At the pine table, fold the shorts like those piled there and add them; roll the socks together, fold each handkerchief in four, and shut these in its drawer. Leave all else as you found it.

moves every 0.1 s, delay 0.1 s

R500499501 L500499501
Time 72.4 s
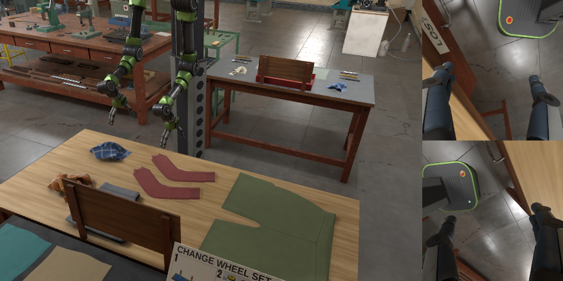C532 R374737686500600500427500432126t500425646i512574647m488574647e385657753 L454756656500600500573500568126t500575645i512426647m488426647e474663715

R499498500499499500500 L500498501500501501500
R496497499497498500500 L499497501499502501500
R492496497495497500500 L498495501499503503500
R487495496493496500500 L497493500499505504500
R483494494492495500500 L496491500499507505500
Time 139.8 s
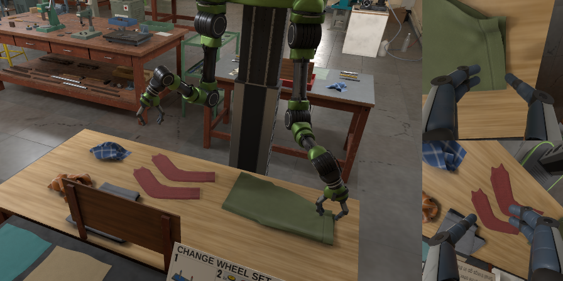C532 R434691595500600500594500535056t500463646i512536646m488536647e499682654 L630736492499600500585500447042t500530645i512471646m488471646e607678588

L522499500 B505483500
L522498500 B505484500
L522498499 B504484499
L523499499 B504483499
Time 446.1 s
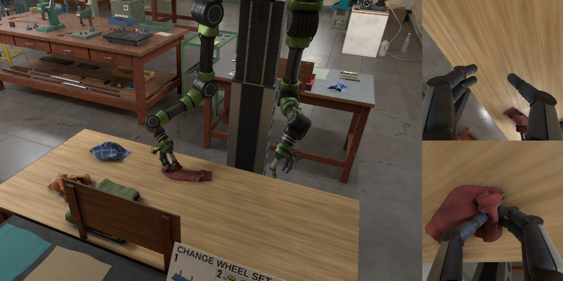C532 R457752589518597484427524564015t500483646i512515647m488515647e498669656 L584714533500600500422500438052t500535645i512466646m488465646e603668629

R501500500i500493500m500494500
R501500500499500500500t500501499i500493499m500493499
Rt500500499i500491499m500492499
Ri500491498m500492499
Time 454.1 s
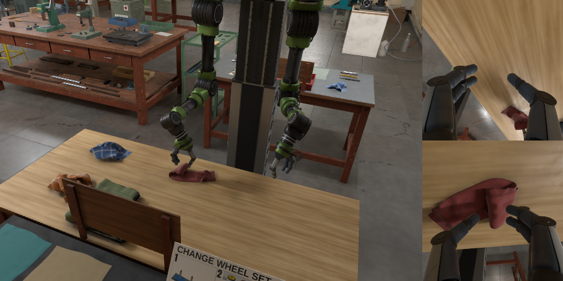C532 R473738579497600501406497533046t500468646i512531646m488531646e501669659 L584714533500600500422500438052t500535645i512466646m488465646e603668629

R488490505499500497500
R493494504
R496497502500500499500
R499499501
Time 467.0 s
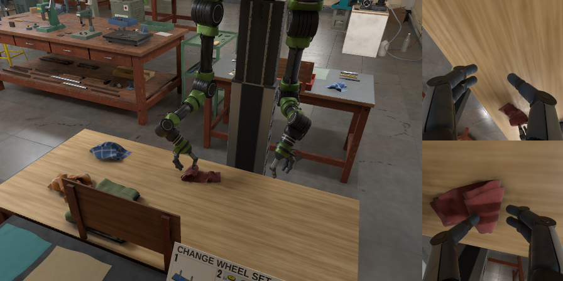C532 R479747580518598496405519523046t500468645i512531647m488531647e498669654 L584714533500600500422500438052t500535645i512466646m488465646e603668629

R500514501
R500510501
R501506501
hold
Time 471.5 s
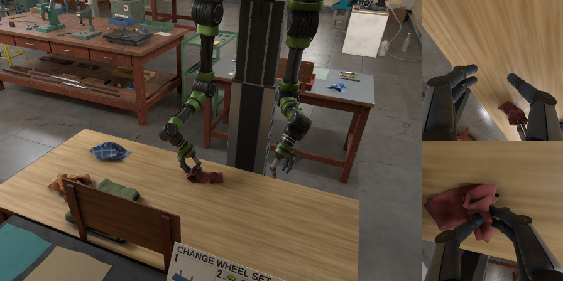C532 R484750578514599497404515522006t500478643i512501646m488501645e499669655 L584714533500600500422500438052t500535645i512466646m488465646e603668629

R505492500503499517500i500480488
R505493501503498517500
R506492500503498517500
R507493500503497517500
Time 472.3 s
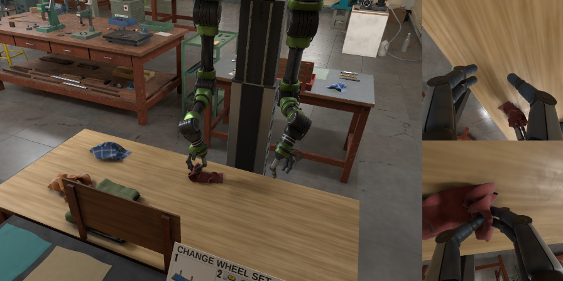C532 R488745578474597504405474516005t500479643i512502646m488502646e501669662 L584714533500600500422500438052t500535645i512466646m488465646e603668629

R508498500502497517500
R508499500502497517500
R508500501501496517500
R508500501501496517500
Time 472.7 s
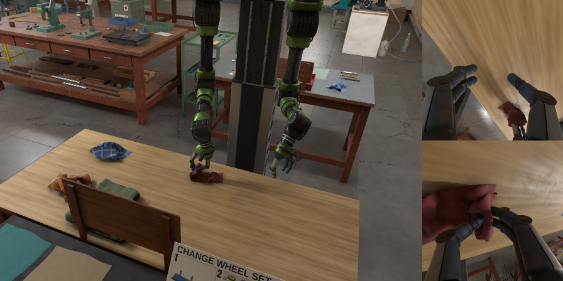C532 R490745578455589506412454512005t500480643i512502646m488502646e500669661 L584714533500600500422500438052t500535645i512466646m488465646e603668629

R508500501501496517500
R509500500502497517500
R509501500502497516500
R509501500501497516500
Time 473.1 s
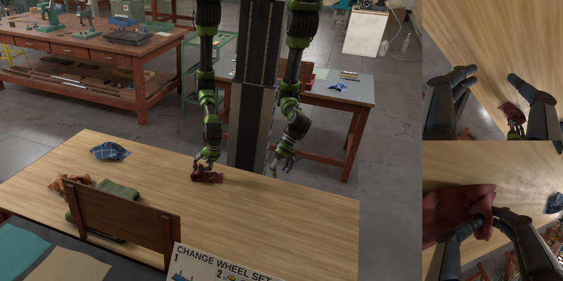C532 R492745578437578505423437507005t500480643i512502646m488502646e499669658 L584714533500600500422500438052t500535645i512466646m488465646e603668629

R509502501501497516500
R510502500500497515500
R509502501500497513500i500478487
R508502501500497510500
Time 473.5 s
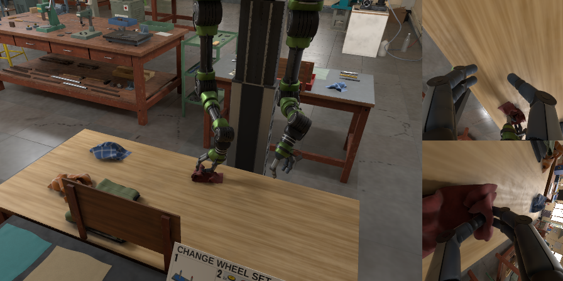C532 R495745577424565503435424504004t500481642i512503647m488502646e500669654 L584714533500600500422500438052t500535645i512466646m488465646e603668629

R506502501500498508500
R505502501501498506500m500479487
hold
hold
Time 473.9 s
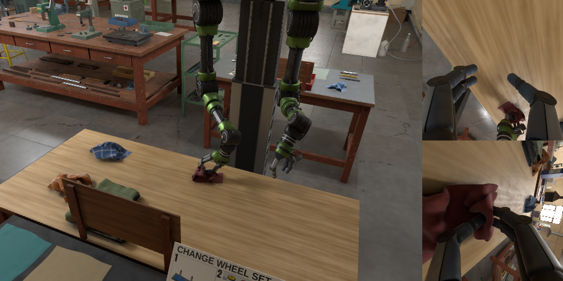C532 R497746577419558502442419501004t500481642i512503647m488502646e502669652 L584715533500600500422500438052t500535645i512466646m488465646e603668629

hold
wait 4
R500500501500500499500
R502501501500500494500t500519492i500483489m500484490
R504501501499500488500t500506499i500502497m500503498
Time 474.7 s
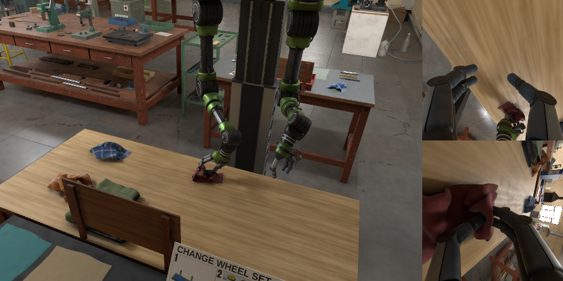C532 R497746577420560502440420501004t500481642i512503647m488502646e501669652 L584715533500600500422500438052t500535645i512466646m488465646e603668629

R505502501499500484500t500492502i500520499m500521500
R505502501499500483500t500487503i500521500m500525500
R505502501500500483500t500484503i500526500m500526500
R505501500500500482500t500491501i500515500m500515500
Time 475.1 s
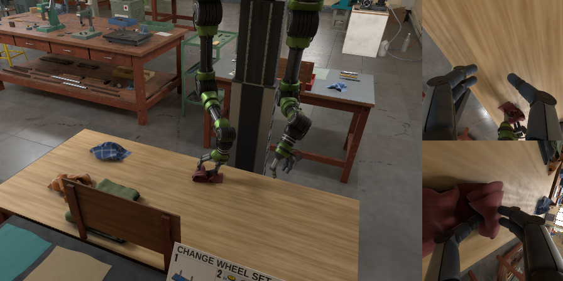C532 R499747577433575501425433502037t500471645i512524646m488525646e500669656 L584714533500600500422500438052t500535645i512466646m488465646e603668629

R505501500500500482500t500497500i500507500m500506500
R505501501500500482500t500501500
R506501501500500482500m500499500
R506500501499500482500
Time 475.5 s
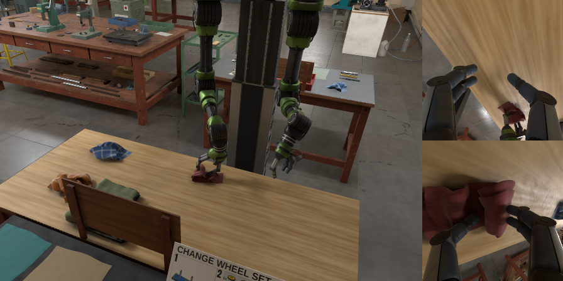C532 R502748577451587501413451502046t500468645i512531646m488531646e499669659 L584715533500600500422500438052t500535645i512466646m488465646e603668629

R505500501499500482500
R505500501499500482500
R505500501500500482500
R505499501500500482500
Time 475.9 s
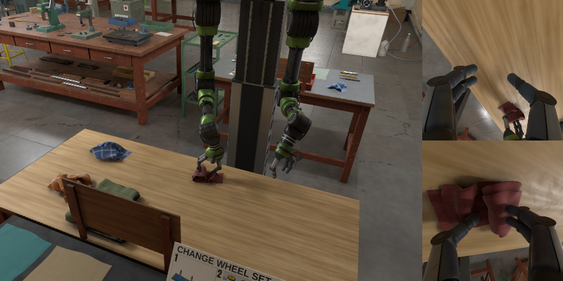C532 R504749577471596500404471502045t500469645i512531646m488531646e499669661 L584714533500600500422500438052t500535645i512466646m488465646e603668629

R505499501500500482500
R505498501500500483500
R503495501500500488500i500499500
R502491501
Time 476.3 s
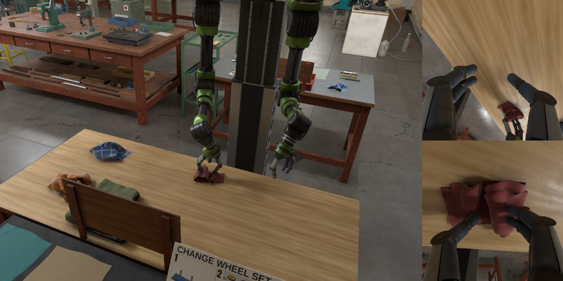C532 R506748577491600500400491503045t500469645i512531646m488531646e500669661 L584714533500600500422500438052t500535645i512466646m488465646e603668629

R501485501m500499500
R500481501m500499501
R497478501500500499500
R494479501500500497500
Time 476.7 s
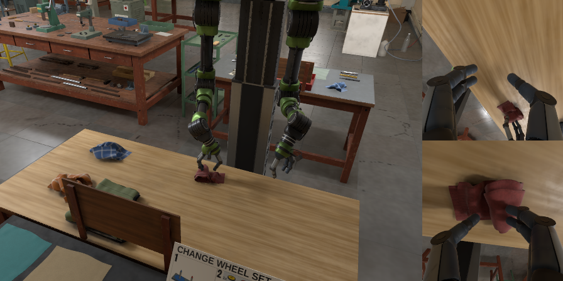C532 R506742577493600500400493502045t500469645i512530646m488531647e500669662 L584714533500600500422500438052t500535645i512466646m488465646e603668629

R490481501500500495500
R486484501500500495500m500500499
R485488501500500496500
R487491501500500497500
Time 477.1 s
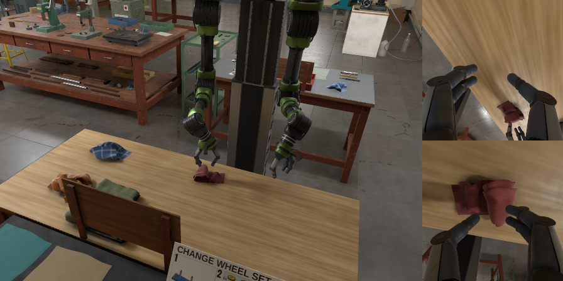C532 R502736577498600500400498502045t500469645i512530646m488530646e501669662 L584715533500600500422500438052t500535645i512466646m488465646e603668629

R492495501
R496497501500500499500
R499499501
hold
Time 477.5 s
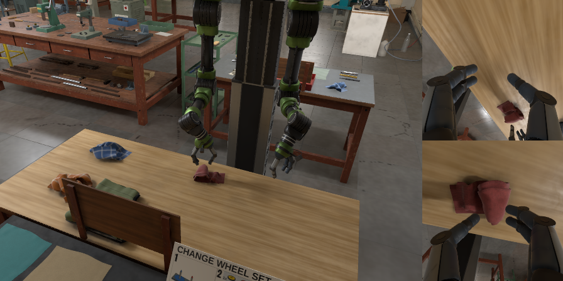C532 R500735577500600500400500502045t500469645i512530646m488530646e501669661 L584714533500600500422500438052t500535645i512466646m488465646e603668629

hold
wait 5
R497500502500501498500t500498500i500502500m500502500
R494500502500502496500
R490503503499504493500
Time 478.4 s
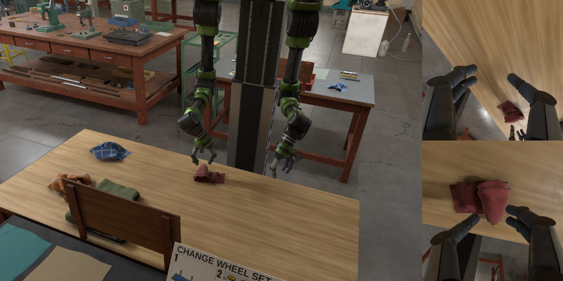C532 R499735577502600500400502503047t500468645i512531646m488531646e501669661 L584714533500600500422500438052t500535645i512466646m488465646e603668629

R486506503499506491500
R486510503499507489500
R487513503499507488500
R490516503499507489500
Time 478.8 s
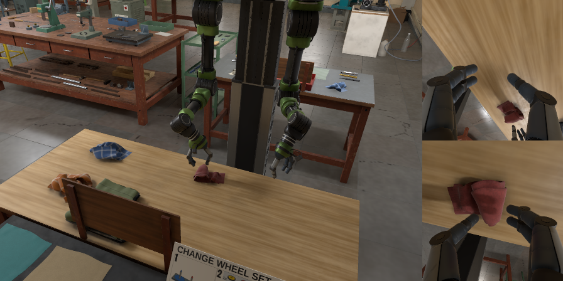C532 R495738578515599498402515511048t500467645i512532646m488532646e501669660 L584714533500600500422500438052t500535645i512466646m488465646e603668629

R493518502499506490500
R497519502
R499520502500502497500
R500519501
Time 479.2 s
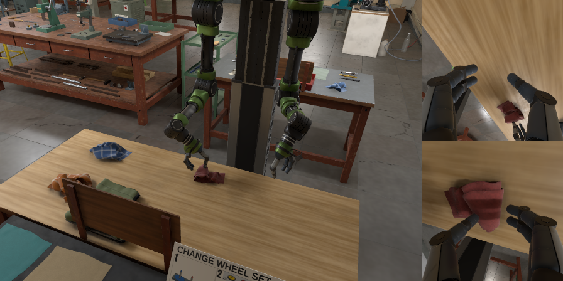C532 R493745579524597496404524516048t500467645i512532646m488532646e500669657 L584714533500600500422500438052t500535645i512466646m488465646e603668629

R500518501
R500514501
R500511501
hold
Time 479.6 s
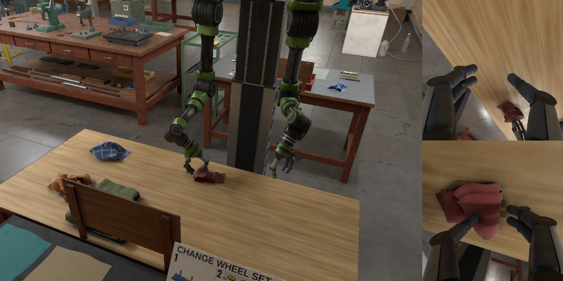C532 R493750579524597496404524516048t500467645i512532646m488532646e499669655 L584714533500600500422500438052t500535645i512466646m488465646e603668629

hold
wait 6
R501501501t500505500i500495500m500496500
R503501500499500500500
R504501500499500499500m500496500
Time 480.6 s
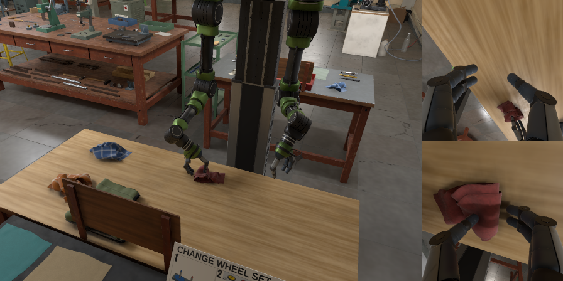C532 R493751579524597496404524516045t500468645i512530646m488531646e499669655 L584714533500600500422500438052t500535645i512466646m488465646e603668629

R504501500t500505500i500495500m500496500
R504501501500500499500t500505500i500495500m500496500
R504501500500500499500m500496500
R504501500500500499500t500504500i500495500m500496500
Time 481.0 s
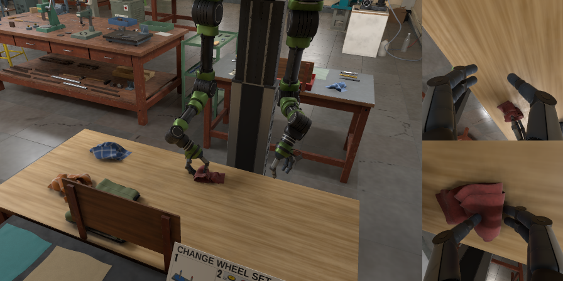C532 R495751578525597496405525516035t500473645i512525646m488526646e499669655 L584714533500600500422500438052t500535645i512466646m488465646e603668629

R503501500500500499500t500504500i500495500m500496500
R504501501500500499500t500504500m500496500
R504501501499500498500t500504500i500495500m500496500
R504502501499500498500t500504500i500495500m500496500
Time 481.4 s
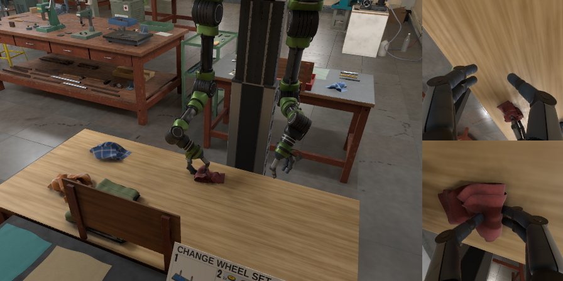C532 R496751578527596496405527516028t500476645i512520647m488522646e499669655 L584714533500600500422500438052t500535645i512466646m488465646e603668629

R504502501500500498500t500504500i500495500m500496500
R504502500500500497500t500504500i500495500m500496500
R504502500500500497500t500504500i500494500m500495500
R504502500499500496500t500499500i500494499m500495500
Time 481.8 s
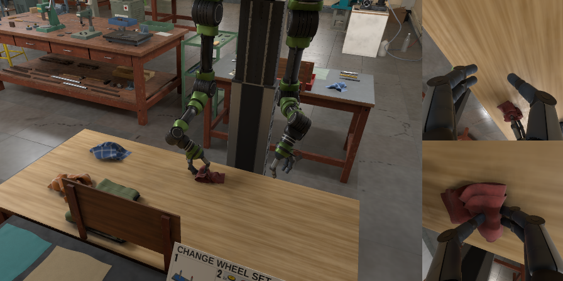C532 R497752578530595495406530516022t500479645i512517647m488520647e498669654 L584714533500600500422500438052t500535645i512466646m488465646e603668629

R504502501499500496500i500493499m500494500
R503502501499500496500i500493499m500494500
Rm500494500
Rt500501500i500493499m500493499
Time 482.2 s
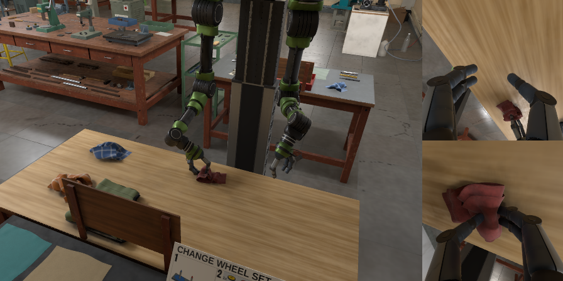C532 R498752578534594494408535516022t500476646i512513647m488516647e498669653 L584714533500600500422500438052t500535645i512466646m488465646e603668629

Rt500501500i500493499m500493499
Ri500493499m500493499
Ri500493499m500493499
Rt500502499i500494499m500493499
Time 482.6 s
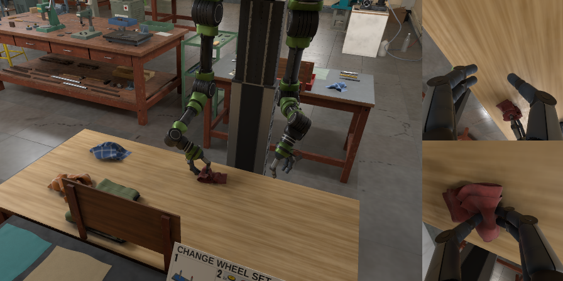C532 R498752578535594494408535516019t500473646i512508647m488511647e498669653 L584714533500600500422500438052t500535645i512466646m488465646e603668629

Ri500494499m500494499
Rt500502499i500494499m500494499
Rt500501500m500494500
Rm500494500
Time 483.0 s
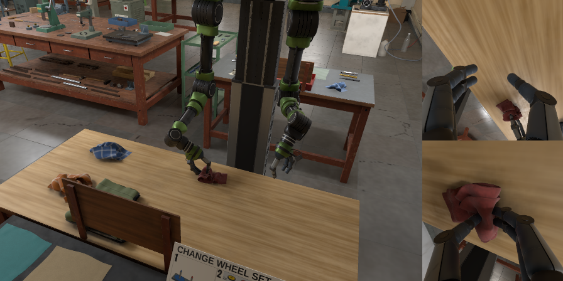C532 R498752578535594494408535516016t500472646i512504647m488506647e498669653 L584714533500600500422500438052t500535645i512466646m488465646e603668629

Rt500508498i500495498m500495498
Rt500521493i500486493m500487492
Rt500531487i500479488m500480487
Rt500531486i500478487m500479487
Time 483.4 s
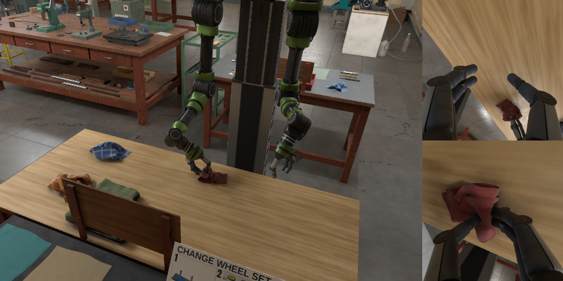C532 R498752578535594494408535516011t500474645i512501646m488502646e498669653 L584714533500600500422500438052t500535645i512466646m488465646e603668629

hold
Rt500529488m500481489
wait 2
R501500501500500502500
R501499501501500504500
R502498502501499506500
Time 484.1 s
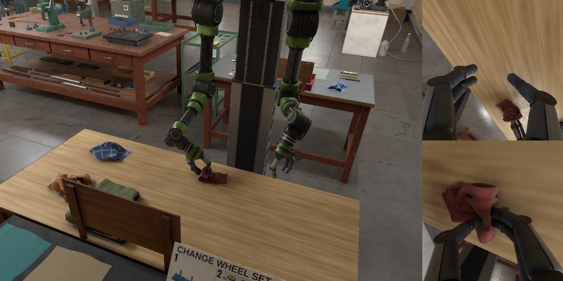C532 R498752577534594494407534516009t500475644i512501646m488502645e498669654 L584714533500600500422500438052t500535645i512466646m488465646e603668629

R502497501501499508500
R502495501501500510500
R503494501502500513500
R503493501502500515500
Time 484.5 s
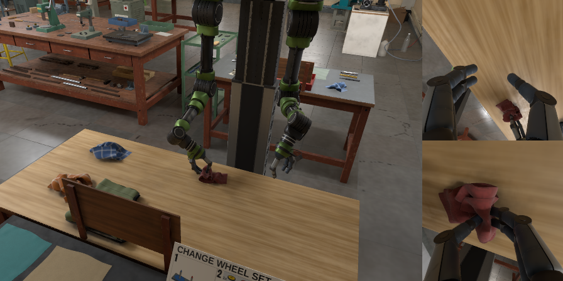C532 R499751578524597496404525516009t500475644i512501646m488502646e500669657 L584714533500600500422500438052t500535645i512466646m488465646e603668629

R504492500503499516500
R504492500502499517500m500480488
R505492500502500517500
R506491500502500518500
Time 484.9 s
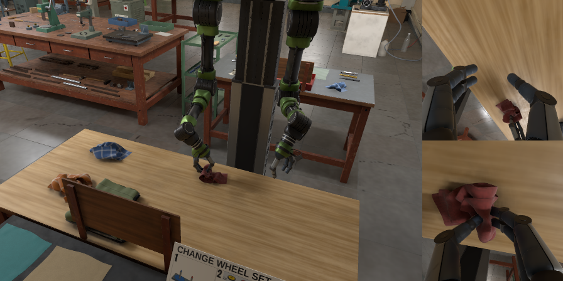C532 R499748578505600499401505515008t500476644i512501646m488502646e501669661 L584714533500600500422500438052t500535645i512466646m488465646e603668629

R507490500502499518500
R508491500502499518500t500527488
R509492500502499517500
R510494500502499517500
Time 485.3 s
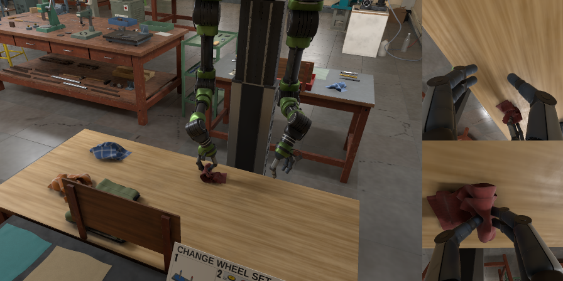C532 R501745577483599503403483515008t500477644i512501646m488502646e500669663 L584714533500600500422500438052t500535645i512466646m488465646e603668629

R510495499502499517500
R509497500502499517500
R509498500502499517500
R509499500502499518500
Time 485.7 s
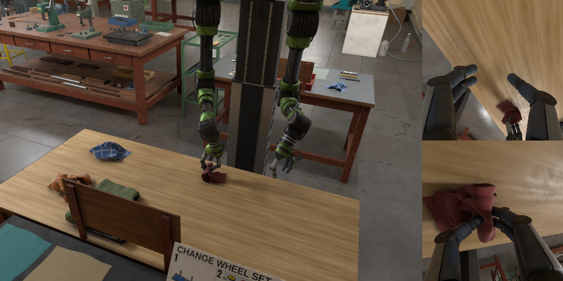C532 R504744577463593505408463513007t500478643i512502647m488503646e499669660 L584714533500600500422500438052t500535645i512466646m488465646e603668629

R509499499501499518500
R509500500501499518500
R510500500502498517500
R510501500502499517500
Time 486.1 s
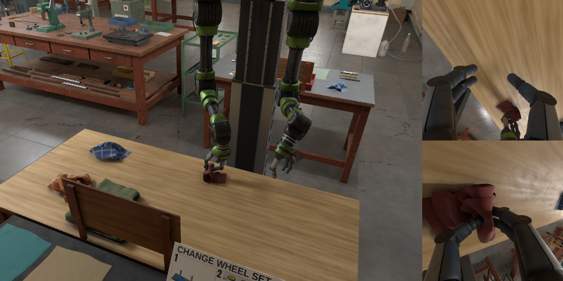C532 R506744576444582506418443510007t500478643i512502647m488503646e500669655 L584714533500600500422500438052t500535645i512466646m488465646e603668629

R510501500502499517500
R511501500501499516500
R511501500501499514500t500525490
R510502501501499512500
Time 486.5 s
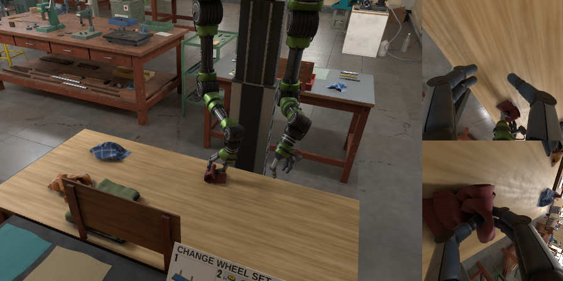C532 R510744576428569507431428508006t500479643i512502647m488503646e504669648 L584715533500600500422500438052t500535645i512466646m488465646e603668629

R509503500501499510500
R507502500501499508500
R505502501501500506500
hold
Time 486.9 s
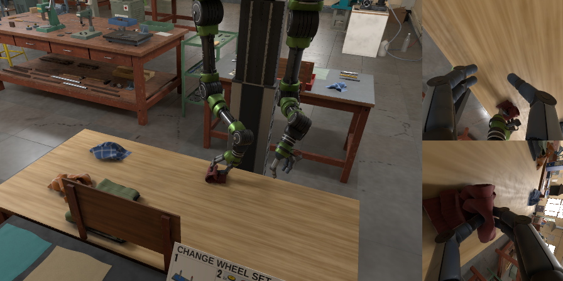C532 R512745576420560508440420506006t500479643i512502647m488503646e507668643 L584715533500600500422500438052t500535645i512466646m488465646e603668629

R501500501
hold
hold
hold
hold
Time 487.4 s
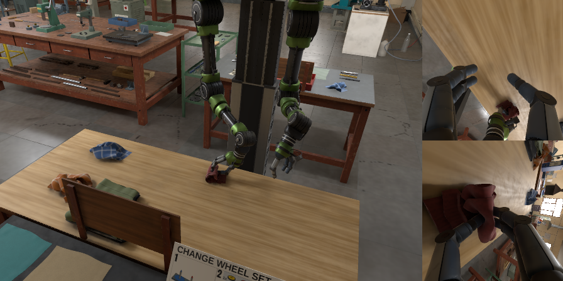C532 R513745576419559508442419506006t500479643i512502647m488503646e508668643 L584715533500600500422500438052t500535645i512466646m488465646e603668629

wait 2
R502501501499500494500t500523490i500480487m500480488
R504502501499500487500t500514495i500494494m500494494
R505503501498500483500t500498501i500516499m500515499
R505502501498499481500t500490503i500527500m500521500
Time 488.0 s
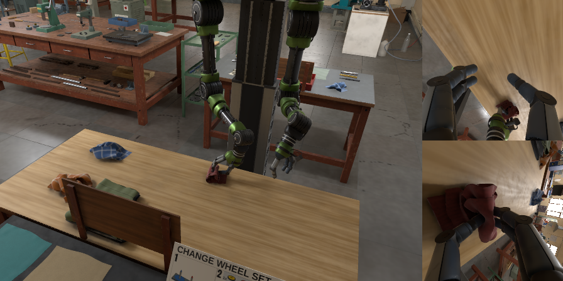C532 R514746576427568507433426507010t500480643i512507646m488508646e505669646 L584715533500600500422500438052t500535645i512466646m488465646e603668629

R505501501498499481500t500487503i500526500m500526500
R505500500498500480500t500488502i500521500m500522500
R506500500498500480500t500495500i500508500m500510500
R506500500499500480500t500499500i500501500m500502500
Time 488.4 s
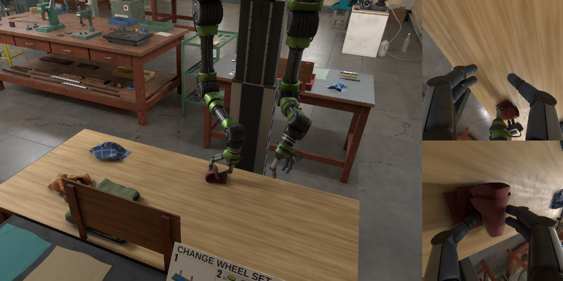C532 R517746575445583505417445508049t500467646i512533646m488533646e502669652 L584714533500600500422500438052t500535645i512466646m488465646e603668629

R506500501499500481500t500501500m500498500
R506500501498500481500
R506501501498500481500t500501500
R505501500498500480500
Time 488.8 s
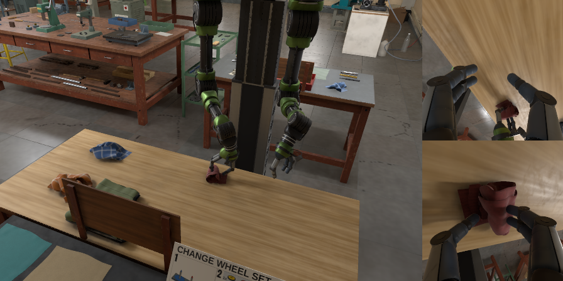C532 R519747575466594503407465509047t500468645i512531646m488532646e500669656 L584715533500600500422500438052t500535645i512466646m488465646e603668629

R505501500498500480500m500499500
R505501501498500481500
R505500500498500481500
R505499501499500482500i500499500
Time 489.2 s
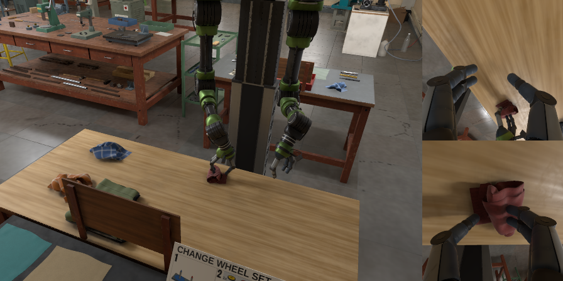C532 R522747575488599501401488509046t500468645i512531646m488532646e499669659 L584715533500600500422500438052t500535645i512466646m488465646e603668629

R503496501499500487500m500498501
R502492501
R501486501
R500482501i500498501
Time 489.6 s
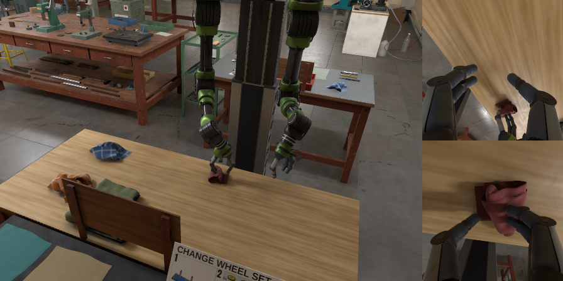C532 R523745575500600500400500509045t500468645i512531646m488530647e499669660 L584715533500600500422500438052t500535645i512466646m488465646e603668629

R499479501
R497479501i500499500
R493480502i500501500m500501500
R489483502
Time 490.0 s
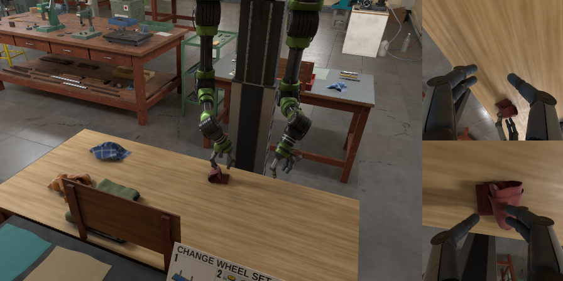C532 R522738575500600500400500509044t500468645i512530647m488530647e499669662 L584715533500600500422500438052t500535645i512466646m488465646e603668629

R488487502i500501500
R489491502
R493495502
hold
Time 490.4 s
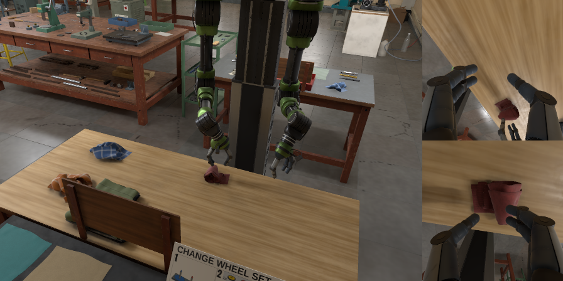C532 R518734575500600500400500509045t500468645i512531647m488531647e500669663 L584714533500600500422500438052t500535645i512466646m488465646e603668629

hold
R500499501
hold
hold
